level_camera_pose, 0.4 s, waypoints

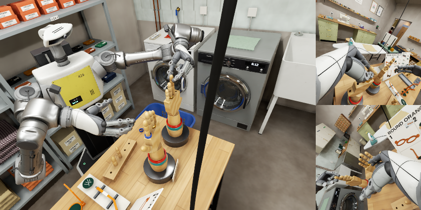R -179 403 461, 64 28 71, 64 32 -70, 104, tips 9 -10 133, 25 112 135, 7 113 135, -11 113 131. L 10 390 613, -59 55 -60, -70 3 71, 3, tips 16 -37 134, 17 -63 136, 7 -49 68, -11 -46 60. Base. Camera 728, -8 65 76, 99 12 0
R455601365564528571564532430104t500500500i500500500m500500500r500500500 L503598403441555440430503571003t500500500i500500500m500500500r500500500 B500500500

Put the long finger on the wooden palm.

L503600403441555440430503571000t501483494i503518493r500501501
